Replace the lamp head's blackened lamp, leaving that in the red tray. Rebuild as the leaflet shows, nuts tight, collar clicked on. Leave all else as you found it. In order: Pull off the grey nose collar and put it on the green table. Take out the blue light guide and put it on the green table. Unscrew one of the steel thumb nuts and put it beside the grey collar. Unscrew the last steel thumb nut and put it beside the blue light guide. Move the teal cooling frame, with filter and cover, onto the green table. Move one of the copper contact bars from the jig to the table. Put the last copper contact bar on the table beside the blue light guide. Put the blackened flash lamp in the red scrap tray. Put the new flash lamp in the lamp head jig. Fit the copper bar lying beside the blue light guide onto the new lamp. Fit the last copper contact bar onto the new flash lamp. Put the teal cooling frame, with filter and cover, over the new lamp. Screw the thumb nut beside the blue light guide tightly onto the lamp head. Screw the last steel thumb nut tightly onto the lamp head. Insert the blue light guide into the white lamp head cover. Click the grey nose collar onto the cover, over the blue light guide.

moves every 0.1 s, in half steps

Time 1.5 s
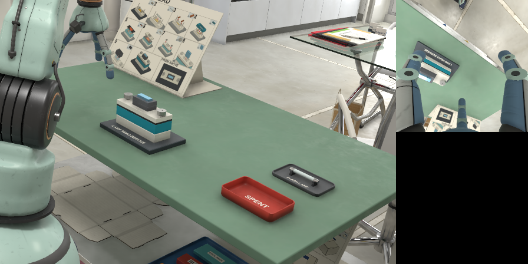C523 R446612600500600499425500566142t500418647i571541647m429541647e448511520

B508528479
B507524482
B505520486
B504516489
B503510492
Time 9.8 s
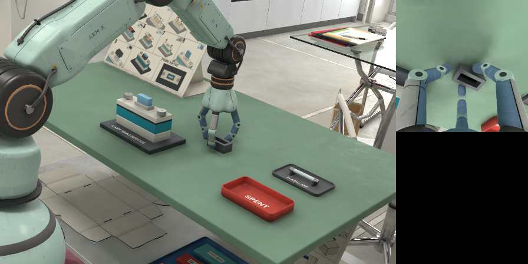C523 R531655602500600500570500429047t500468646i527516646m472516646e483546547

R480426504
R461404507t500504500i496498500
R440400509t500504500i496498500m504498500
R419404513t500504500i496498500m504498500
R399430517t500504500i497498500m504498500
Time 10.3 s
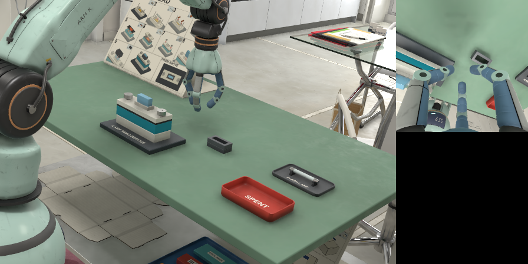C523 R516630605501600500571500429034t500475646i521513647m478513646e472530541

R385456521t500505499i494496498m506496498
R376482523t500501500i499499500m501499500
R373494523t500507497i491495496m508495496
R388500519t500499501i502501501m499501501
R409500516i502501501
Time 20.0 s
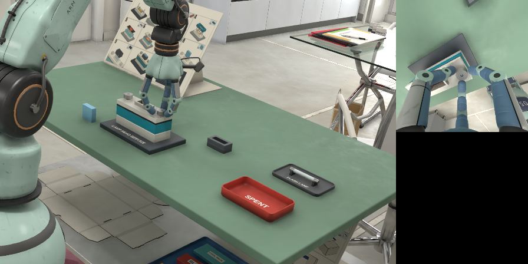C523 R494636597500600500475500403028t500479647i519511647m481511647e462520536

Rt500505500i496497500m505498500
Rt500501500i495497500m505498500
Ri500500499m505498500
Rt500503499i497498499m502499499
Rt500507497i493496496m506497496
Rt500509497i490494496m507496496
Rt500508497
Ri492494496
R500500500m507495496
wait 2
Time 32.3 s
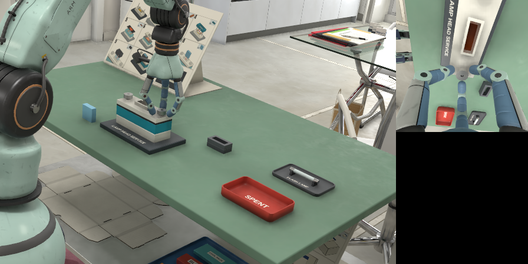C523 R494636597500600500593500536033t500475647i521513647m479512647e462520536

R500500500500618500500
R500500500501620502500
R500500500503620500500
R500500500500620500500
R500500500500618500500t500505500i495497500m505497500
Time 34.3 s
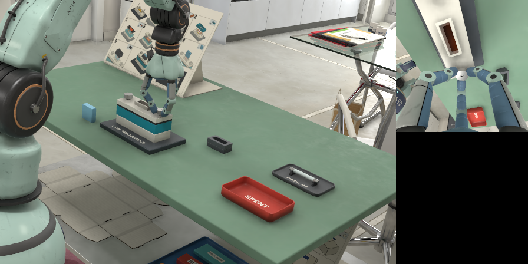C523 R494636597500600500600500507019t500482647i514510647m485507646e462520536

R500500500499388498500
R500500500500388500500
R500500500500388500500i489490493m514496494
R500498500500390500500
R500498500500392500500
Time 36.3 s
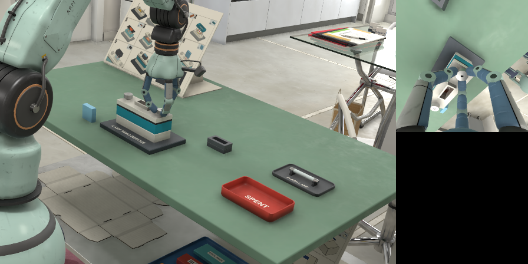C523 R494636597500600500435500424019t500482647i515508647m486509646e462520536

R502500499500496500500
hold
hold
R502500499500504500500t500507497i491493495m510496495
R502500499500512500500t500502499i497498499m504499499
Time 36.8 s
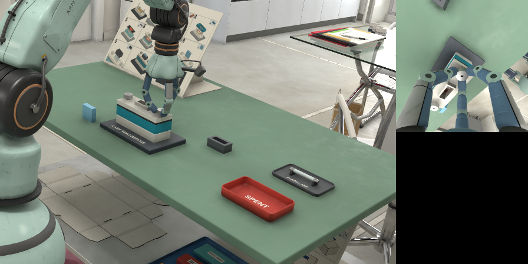C523 R494636597500600500434500425019t500482647i515508647m485509646e462520536

R502500499500554500500t500499500i501501500m499501500
R502500499500596500500t500497500i503502500m497501500
R500500500501616502500t500495500i504503500m495501500
R500500500501620502500t500494500i505504500m494502500
R500500500500620500500t500497500m495502500
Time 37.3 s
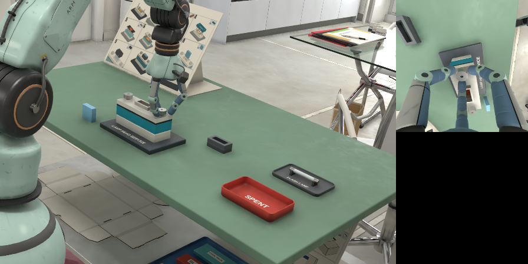C523 R494636597500600500400500508031t500476647i520511647m480512647e462520536

R500500500500618500500m497501500
R498500501500618500500m499500500
R501500502500620500500
R501500502501620502500m501500500
R500500500501620502500i499500500
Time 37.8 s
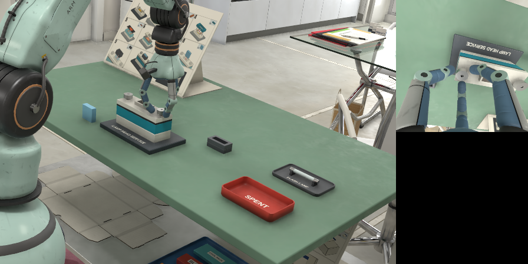C523 R494636597500600500453500588034t500476647i522513647m478512647e462520536

R499500498500620500500
R500500500500616500500
R500500500501620502500
R500500500501620502500
R500500500500622500500
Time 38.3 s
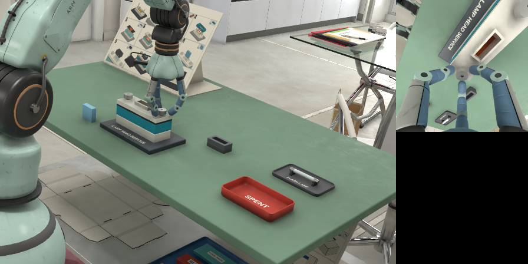C523 R494636597500600500568500573033t500476647i521513647m479512647e462520536

R500500500500618500500
R500500500501620502500
R500500500501620502500
R500500500500620500500
R500500500500618500500t500505500i495497500m505497500
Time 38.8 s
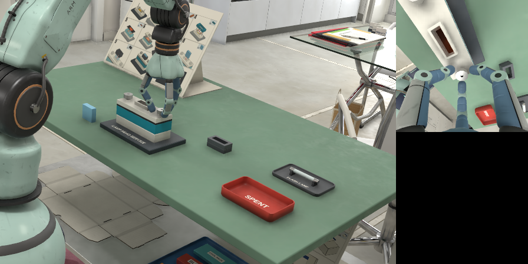C523 R494636597500600500595500469033t500476647i521513647m479512647e462520536

R500500500500620500500
R500500500500610500500t500505500i495497500m505497500
R500500500500568500500t500505500i495497500m505497500
R500500500500526500500t500505500i495497500m505497500
Rt500502499i497498498m503498498
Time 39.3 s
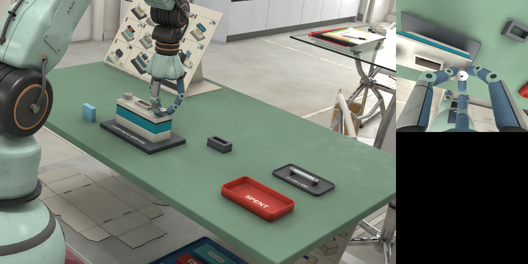C523 R494636597500600500557500418021t500482648i516509648m484509648e462520536

Rt500505497i492496496m507495496
R500502500500490500500t500509495i488494493m512493493
R500500500500452500500t500510495i486493493m513492493
R499500498500412500500
R499498498500396500500
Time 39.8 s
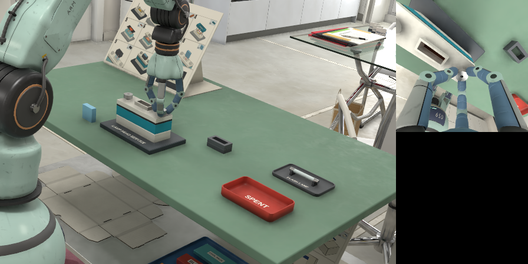C523 R494636597500600500587500451019t500483646i515509647m485508647e462520536

R499498498500392500500
R499500498500392500500
R499498498500388500500
R502498499500388500500
R502500499500388500500
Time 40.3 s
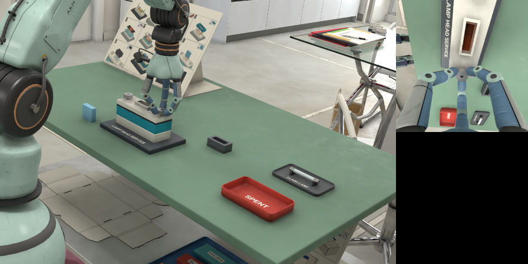C523 R494636597500600500587500550019t500483646i515509647m485509647e462520536

R500500500499390498500
R502498499499392498500
R502498499500390500500
R502500499500390500500
R502500499500388500500
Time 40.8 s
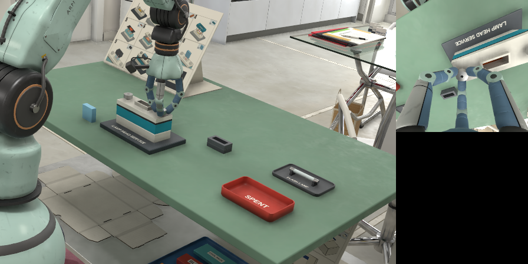C523 R494636597500600500501500600019t500483646i515509647m485509647e462520536

R500498500499388498500
R500498500499392498500
R500500500500390500500
R501500502500390500500
R501498502499390498500
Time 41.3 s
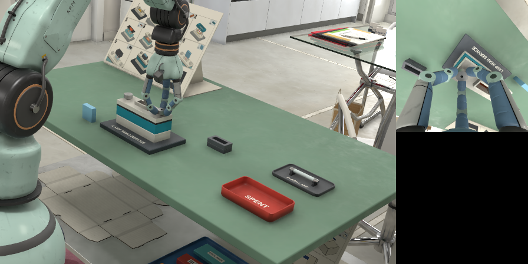C523 R494636597500600500415500553019t500483646i515509647m485508647e462520536

R500498500499388498500
R500500500500390500500
R500500500500388500500
R500500500500390500500
R500500500499390498500
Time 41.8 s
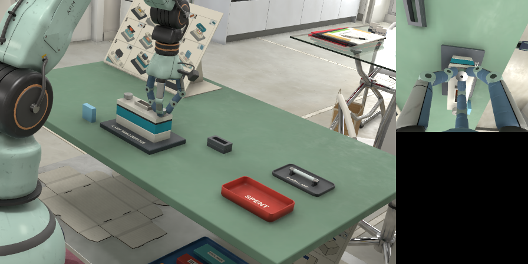C523 R494636597500600500412500453019t500483646i515509647m485508647e462520536

R500500500499398498500
R498500501500436500500m514494493
R500500500500476500500
hold
hold
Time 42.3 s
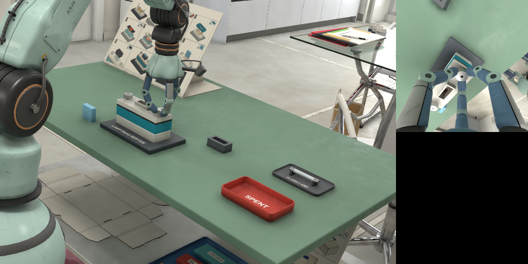C523 R494636597500600500436500423019t500483646i515509647m485509647e462520536

R500500500500504500500t500506497i491495495m510495495
R500500500500512500500t500502499i497498498m504498498
R498500501500552500500t500499500i501501500m499500500
R500500500501596502500t500497500i502502500m497501500
R500500500501618502500t500495500i503503500m495502500
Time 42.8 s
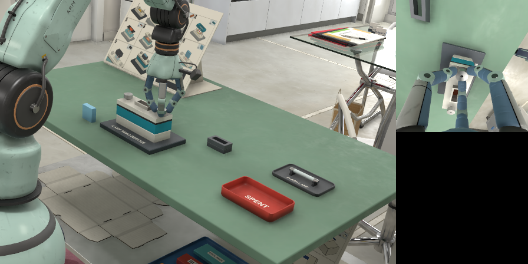C523 R494636597500600500407500463024t500480646i517510647m483510647e462520536

R500500500500620500500t500494500i505503500m494503500
R500500500500620500500t500496500i504502500
R500500500500620500500m498501500
R500500500500618500500
R500500500500620500500
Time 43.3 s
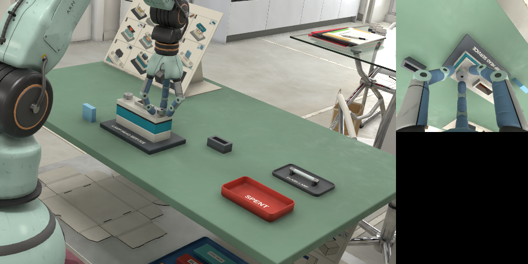C523 R494636597500600500427500568033t500475646i521512647m478512647e462520536

R500500500500620500500
R500500500501620502500
R500500500501618502500
R500500500500618500500
R500500500500618500500
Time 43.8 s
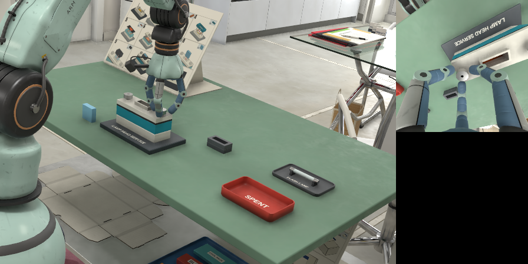C523 R494636597500600500529500596033t500475646i521512647m478512647e462520536

R500500500500618500500
R500500500501620502500
R500500500501618502500
R500500500500620500500
R500500500500620500500
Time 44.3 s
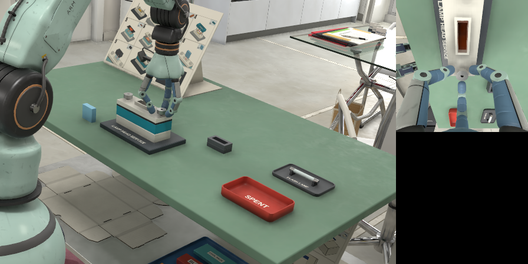C523 R494636597500600500599500515033t500475646i521512647m478512647e462520536

R500500500500620500500
R500500500500620500500t500504501i496497500m505497500
R500500500502620499500
R500500500502612499500t500505500i495497500m505497500
R500500500500570500500t500506500i495498500m505497500
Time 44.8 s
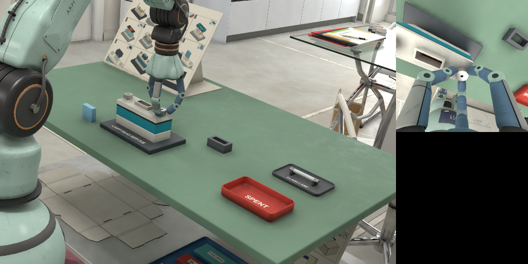C523 R494636597500600500562500421024t500480647i517510647m483509647e462520536

R500500500500526500500t500506500i495498500m505497500
Rt500503500i499500500m503499500
Rt500503498i494497497m506497497
R500500500500492500500t500507496i489494494m510494494
R500500500500454500500t500510494i486492492m513492492
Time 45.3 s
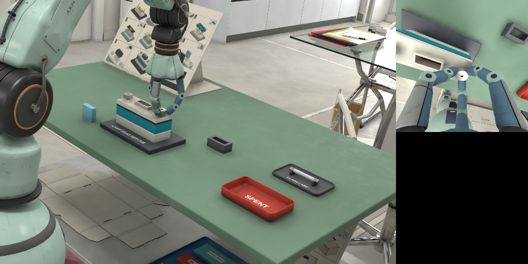C523 R494636597500600500560500420020t500482647i516509647m485509647e462520536

R500500500500412500500t500510495
R500500500500394500500
R500498500500390500500
R500498500500390500500
R500498500499390498500
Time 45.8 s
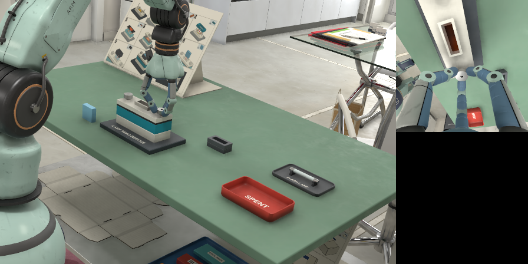C523 R494636597500600500599500511019t500483646i515509646m485508647e462520536

R500498500499390498500
R500498500500392500500
R500498500498388501500
R500498500500388500500
R500500500500390500500
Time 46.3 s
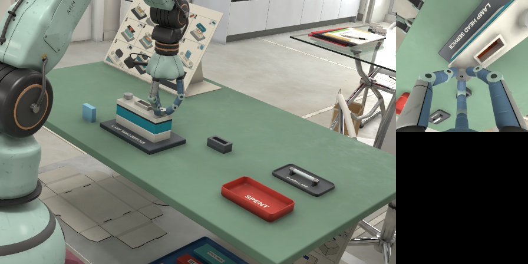C523 R494636597500600500541500591019t500483646i515509646m485508647e462520536

R502498499499392498500
R502498499499390498500
R500500500500388500500
R500498500500390500500
R502498499499388498500
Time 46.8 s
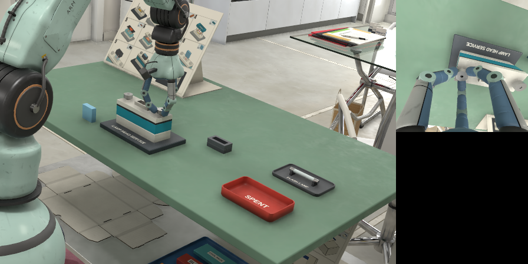C523 R494636597500600500444500583019t500483646i515509646m485508647e462520536

R500500500499390498500
R500498500500388500500
R500498500500390500500
R500498500499392498500
R500496500499390498500
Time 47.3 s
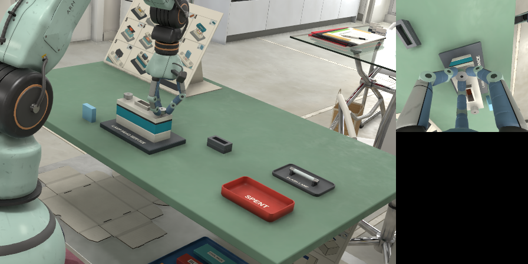C523 R494636597500600500400500503019t500483646i515508646m485508647e462520536

R500496500500392500500
R500498500500392500500
R500498500500398500500i488493494m513494493
R500498500500438500500
R500498500500476500500
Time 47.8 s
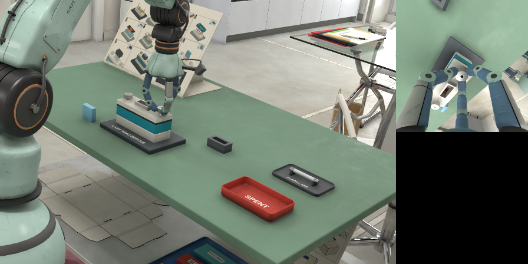C523 R494635597500600500436500424019t500483646i515508646m485509646e462520535

hold
R500500500
R500498500500500500500
R500488500
R503474497500504500500
R516466491500520500500
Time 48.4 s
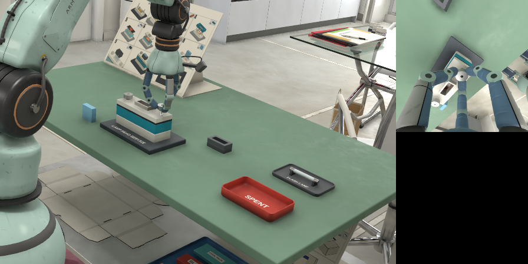C523 R494632597500600500435500424019t500483646i516508646m485509646e461518534

R531464487500542500500
R544480481500574500500
R550500479500600500500
R552518477500614500500
R549528480500614500500
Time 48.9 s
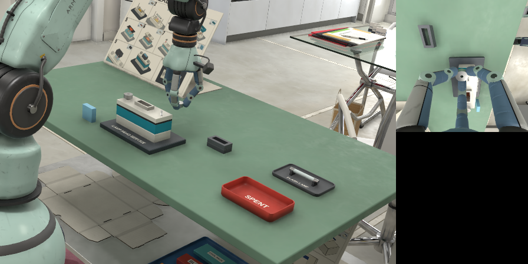C523 R506629592500600500401500487019t500483646i516508646m485509646e465518532

R543536482500614500500
R534542484500614500500
R530550486500614500500m512492493
R527552488500616500500
R526552491500616500500
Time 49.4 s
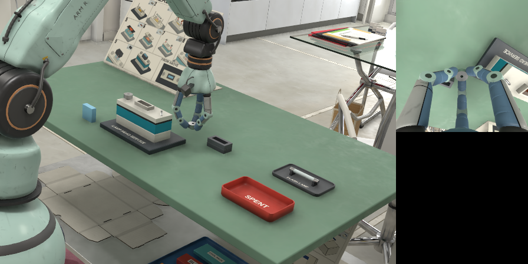C523 R515641587500600500442500581019t500483646i516508646m485508646e472524535

R522554492500614500500
R516554491502600499500
R512554495502582499500
R506542498500546500500
R502530499t500507497i491495496m509494495
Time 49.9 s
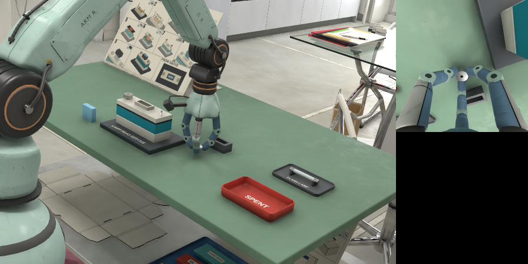C523 R519655586500600500520500598019t500483646i515508646m485508646e478532539

R502514499t500502499i497498499m503498499
R500504500500500500500t500499500i501501500m499501500
R500500500t500497500i503502500m497502500
Rt500495500i504502500m496502500
Rt500493500i505503500m494503500
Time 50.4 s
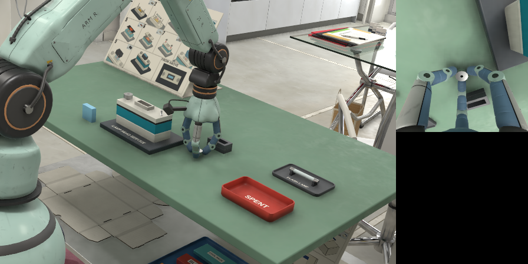C523 R519657586500600500520500598025t500479646i518510647m482510647e478533539

Rt500496500m496503500
hold
Ri501501500
hold
hold
R500488500
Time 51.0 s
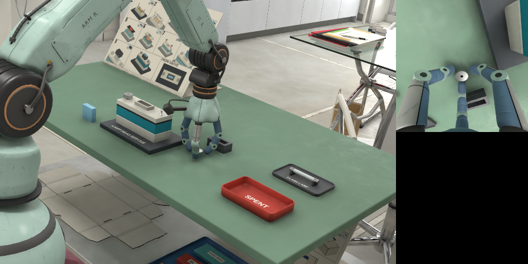C523 R519657586500600500520500598034t500475646i522512647m478513647e478533539

R498472501500508500500t500498500i502501500m498501500
R493446504500544500500
R485426510500580500500i501501500
R476420515500598500500
R468422521500602500500
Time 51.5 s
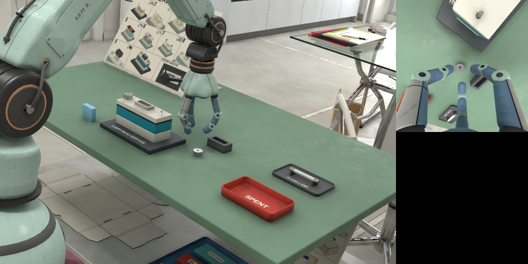C523 R516640588500600500572500569038t500473647i523513647m477514647e473525535

R459430529500604500500
R452442536501604502500
R441464542501600502500
R433484548501600502500
R429496552501604502500
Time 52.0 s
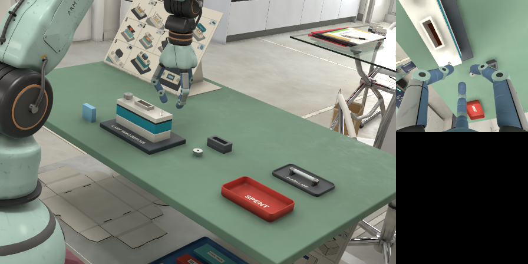C523 R500629600500600500598500480038t500473647i523513647m476514647e464520535

R428500551501604502500
R428500551501604502500
R429498552501604502500
R430498551501602502500
R428500551501600502500
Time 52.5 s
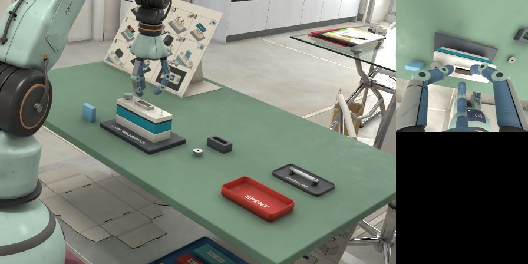C523 R481629613500600500540500408038t500473647i523513647m476514647e457522541

R431500548500578500500
R438498544500552500500
R461500528501526502500
hold
hold
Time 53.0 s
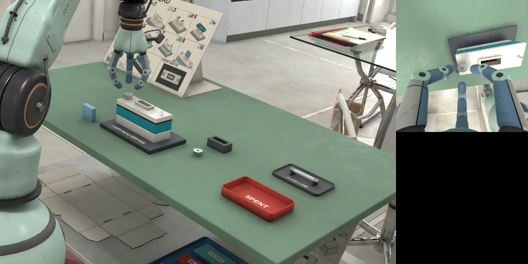C523 R470629621500600500507500400038t500473647i523513647m476514647e452525546

hold
R502518499500506500500
R502534499500512500500
R501536502500510500500
R501528502t500505500i495497500m504497500
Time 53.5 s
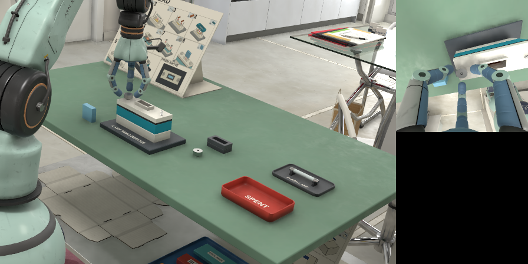C523 R470635621500600500501500400038t500473647i523513647m477514647e453527548

R500516500
Rt500505500i495497500m505497500
Rt500505500i495497500m505497500
Rt500505500i495497500m505498500
Rt500505500i495497500m505497500
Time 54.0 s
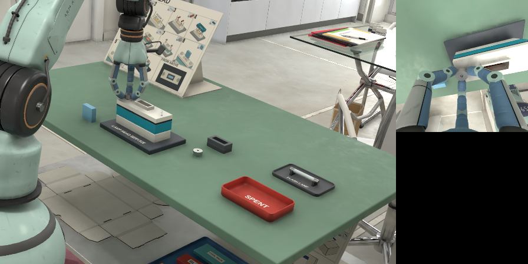C523 R470636621500600500501500400022t500481647i516509647m483510647e453527549

Rt500499500i495497500m505497500
Rt500503499i497498498m503498498
Rt500506497i493496496m507496496
Rt500510496i489494494m511494494
Rt500510496i488494494m511494494
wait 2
R500498500500450500500t500511495i486492492m514492493
